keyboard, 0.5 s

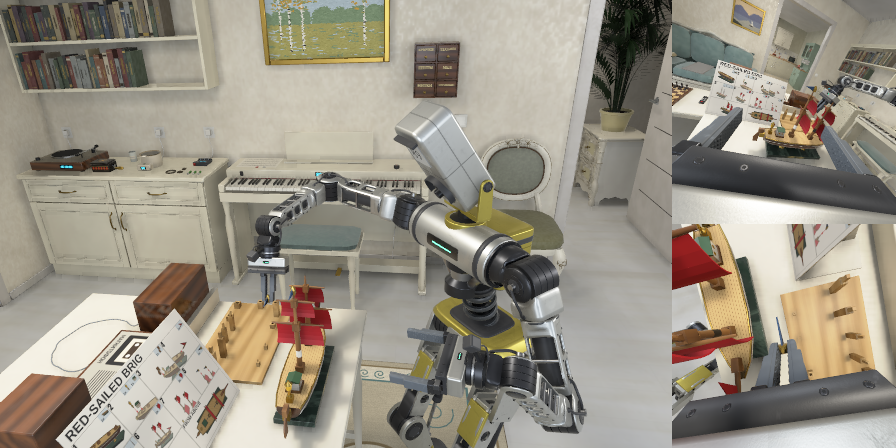R -229 751 1148, -6 94 -33, -99 -1 17, 11. L 110 622 728, -91 7 41, 40 -13 91, 110. Base. Camera 1725, -2 42 91, 100 4 0

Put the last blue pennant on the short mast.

R> d36 r106 s16 x11
